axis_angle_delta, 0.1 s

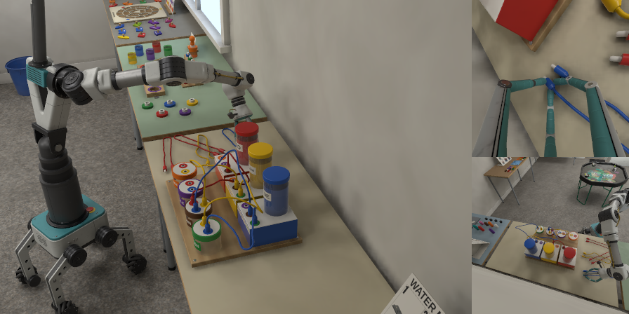R 559 -680 15, -18 -53 -83, 27 78 -56, 16, tips 0 -16 198, 11 7 197, -12 7 198. Base. Camera -890 -1962 1224, 61 58 -54, 68 -74 -3

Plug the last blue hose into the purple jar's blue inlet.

position: -0.2 -0.2 -0.1; rotation: -0.96 0.28 -0.03 1.7; gripper: 0.0; thumb: 0.0 0.7 -0.2; index: -1.0 -0.6 -0.3; middle: 1.0 -0.7 -0.4
base: 0.0 0.0 0.0
